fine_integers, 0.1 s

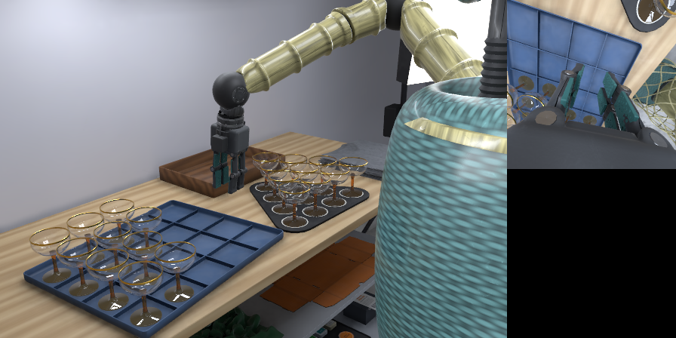R 673 -43 171, 11 0 -99, -98 -15 -11, 36. Camera -215 770 631, 66 -67 -34, -72 -69 -3
67260,-4255,17054,-23281,19986,-1231,3566

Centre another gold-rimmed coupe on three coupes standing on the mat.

69819,748,17131,-23221,19943,-1155,3566
